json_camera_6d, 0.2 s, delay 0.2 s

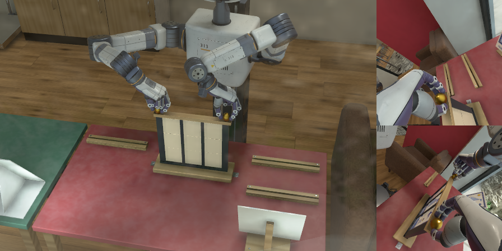R -114 -65 1832, 4 77 64, 98 8 -16, 23, tips 15 28 125, 24 69 125, 6 65 125, -10 40 66, -21 39 59. L 137 -35 1782, 4 77 64, -100 5 0, 22, tips 15 -29 125, 24 -64 126, 7 -68 125, -10 -41 66, -22 -39 59. Base. Camera 1419, -4 -77 -64
{"right": {"position": [-0.114, -0.065, 1.832], "rotation": [0.174, -0.632, 0.755, 0.984, 0.084, -0.156], "gripper": 0.023, "thumb": [0.015, 0.028, 0.125], "index": [0.024, 0.069, 0.125], "middle": [0.006, 0.065, 0.125], "ring": [-0.010, 0.040, 0.066], "little": [-0.021, 0.039, 0.059]}, "left": {"position": [0.137, -0.035, 1.782], "rotation": [0.029, 0.636, -0.771, -0.999, 0.047, 0.001], "gripper": 0.022, "thumb": [0.015, -0.029, 0.125], "index": [0.024, -0.064, 0.126], "middle": [0.007, -0.068, 0.125], "ring": [-0.010, -0.041, 0.066], "little": [-0.022, -0.039, 0.059]}, "base": [0.000, 0.000, 0.000]}

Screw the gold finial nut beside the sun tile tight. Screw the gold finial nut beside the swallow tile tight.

{"right": {"position": [-0.114, -0.065, 1.832], "rotation": [0.608, -0.523, 0.597, 0.793, 0.370, -0.484], "gripper": 0.006, "thumb": [0.015, 0.034, 0.123], "index": [0.024, 0.068, 0.125], "middle": [0.006, 0.063, 0.124], "ring": [-0.010, 0.040, 0.063], "little": [-0.021, 0.039, 0.056]}, "left": {"position": [0.137, -0.036, 1.783], "rotation": [-0.435, 0.587, -0.683, -0.900, -0.252, 0.356], "gripper": 0.005, "thumb": [0.016, -0.037, 0.122], "index": [0.023, -0.059, 0.124], "middle": [0.006, -0.064, 0.124], "ring": [-0.010, -0.041, 0.062], "little": [-0.021, -0.039, 0.056]}, "base": [0.000, 0.000, 0.000]}
